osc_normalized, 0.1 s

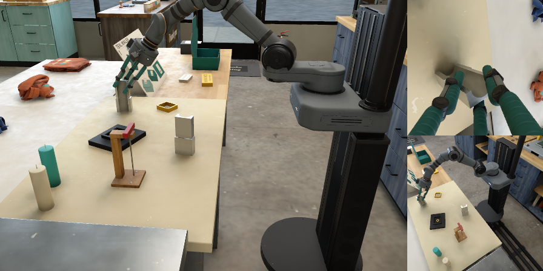R 813 -99 113, 59 5 -81, 65 56 51, 36. Base. Camera 374 1202 566, 8 -89 -45, -100 -8 0

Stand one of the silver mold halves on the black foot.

[-0.012, 0.075, 0.036, 0.001, 0.002, 0.083, 0.56, 0.000, 0.000, 0.000]
